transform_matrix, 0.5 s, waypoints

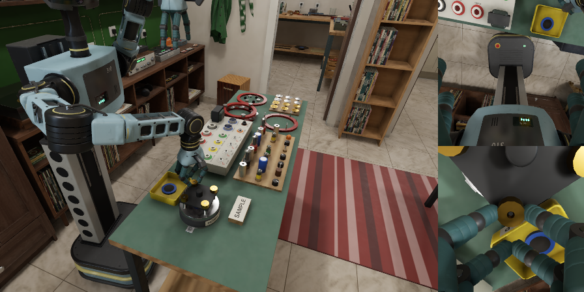R 500 -182 103, 0 0 -100, -72 -69 0, 18, tips 19 -17 130, 19 17 131, -19 6 127, -19 -5 127. L 412 0 510, 0 0 -100, 0 -100 0, 112, tips 19 66 131, 19 -66 131, -19 -66 131, -19 66 131. Base. Camera 702 -811 680, -14 82 -56, 98 19 3
right matrix: 0.692 -0.722 -0.002 0.500 -0.722 -0.692 -0.002 -0.182 0.000 0.003 -1.000 0.103; gripper: 0.018; thumb: 0.019 -0.017 0.130; index: 0.019 0.017 0.131; middle: -0.019 0.006 0.127; ring: -0.019 -0.005 0.127
left matrix: 1.000 0.000 0.000 0.412 0.000 -1.000 0.003 0.000 0.000 -0.003 -1.000 0.510; gripper: 0.112; thumb: 0.019 0.066 0.131; index: 0.019 -0.066 0.131; middle: -0.019 -0.066 0.131; ring: -0.019 0.066 0.131
base: 0.000 0.000 0.000

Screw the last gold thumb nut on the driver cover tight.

right matrix: -0.553 -0.833 0.003 0.523 -0.833 0.553 -0.001 -0.180 -0.001 -0.003 -1.000 0.104; gripper: 0.003; thumb: 0.019 -0.005 0.126; index: 0.019 -0.004 0.122; middle: -0.019 -0.002 0.123; ring: -0.019 0.004 0.122
left matrix: 1.000 0.000 0.001 0.412 0.000 -1.000 0.003 0.000 0.001 -0.003 -1.000 0.510
